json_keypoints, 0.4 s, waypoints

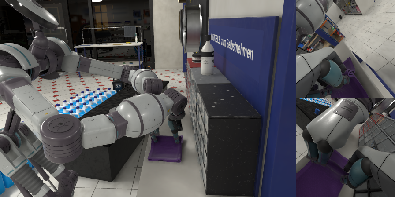R 779 -97 892, 13 -2 -99, 5 100 -1, 0, tips 23 42 154, 28 66 156, 9 56 78. L 678 -92 891, 20 -1 -98, 5 100 0, 0, tips 21 -46 153, 24 -71 155, 9 -55 79. Camera 765 -1116 1422, -11 95 -31, 99 10 -5
{"right": {"points": [763.3, -94.7, 1010.5, 778.8, -106.7, 891.7, 779.8, -86.7, 891.5], "thumb": [23.1, 41.9, 153.6], "index": [28.2, 66.2, 155.8], "middle": [8.9, 55.9, 78.5]}, "left": {"points": [654.9, -90.8, 1009.0, 679.0, -81.7, 891.4, 678.0, -101.7, 891.3], "thumb": [21.2, -46.1, 153.4], "index": [24.1, -71.3, 155.1], "middle": [9.0, -55.4, 78.8]}}

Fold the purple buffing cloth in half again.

{"right": {"points": [764.7, -124.1, 1072.6, 779.9, -136.1, 953.8, 780.9, -116.1, 953.6], "thumb": [23.2, 65.1, 145.1], "index": [28.6, 43.3, 146.0], "middle": [8.9, 56.1, 78.6]}, "left": {"points": [655.1, -121.1, 1071.9, 679.0, -111.8, 954.3, 678.1, -131.8, 954.2], "thumb": [23.8, -68.6, 144.9], "index": [27.8, -49.4, 146.4], "middle": [9.0, -55.3, 78.8]}}
